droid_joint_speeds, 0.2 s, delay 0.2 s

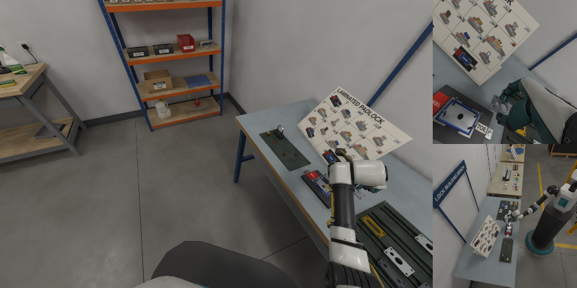R joints 22 16 86 -16 -82 50, 522 -431 100, 3 -5 -100, 58 -81 6, 30, tips 15 25 124, 24 68 126, 7 71 126, -10 43 56, -22 42 51. Torso joints 441. Base. Camera 70 16 691, 66 18 -73, 26 -96 0

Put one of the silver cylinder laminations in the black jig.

[0.01, -0.37, -0.17, -0.60, 0.27, 0.18, 0.84, 0.000, 0.000, 0.000, 0.000, 0.000, 0.000, 0.000, 0.000, 0.000, 0.000, 0.000, 0.000, 0.000, 0.000, 0.000, 0.000, 0.000, 0.000, 0.00]
